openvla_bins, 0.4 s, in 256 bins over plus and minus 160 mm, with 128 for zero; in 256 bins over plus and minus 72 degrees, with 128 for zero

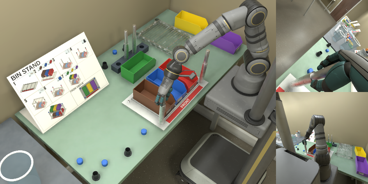R 110 39 1283, 0 65 76, -66 57 -49, 25, tips 13 20 105, 18 58 105, 4 58 105. Base. Camera 1146, 1 -67 -74

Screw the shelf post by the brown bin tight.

129 128 128 129 72 65 78 128 128 128 128 128 128 128 128 128 128 128 128
